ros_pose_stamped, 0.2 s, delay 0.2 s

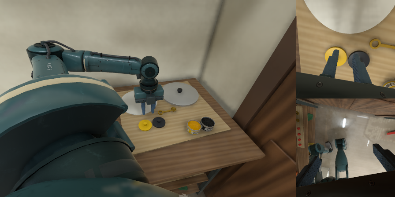R 338 -239 251, 0 0 -100, 1 -100 0, 110. L 310 406 66, -2 1 -100, 93 -38 -2, 29. Base. Head 55 40. Camera 78 70 484, 43 63 -65, 82 -57 0
right_pose: {position: {x: 0.3380, y: -0.2386, z: 0.2512}, orientation: {x: 1.000, y: 0.004, z: 0.000, w: 0.002}}
right_gripper: {position: 0.1100}
left_pose: {position: {x: 0.3099, y: 0.4063, z: 0.0663}, orientation: {x: -0.829, y: -0.559, z: 0.005, w: 0.008}}
left_gripper: {position: 0.0290}
base: {forward: 0.0000, left: 0.0000, turn_left: 0.000}
head: {pan: 0.967, tilt: 0.704}

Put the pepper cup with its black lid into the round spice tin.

left_pose: {position: {x: 0.3367, y: 0.3680, z: 0.0489}, orientation: {x: -0.829, y: -0.559, z: 0.000, w: 0.006}}
base: {forward: -0.0002, left: 0.0000, turn_left: 0.000}
